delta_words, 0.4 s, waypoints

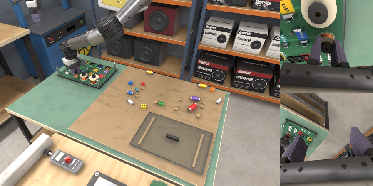R -656 447 1255, 0 100 0, -32 1 95, 94. L -408 695 1005, 0 100 0, -70 0 -71, 23. Base. Camera 744, 0 66 75, 100 0 0

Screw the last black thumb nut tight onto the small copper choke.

R right 0 L right 0 cw 41 close 23 B500500500
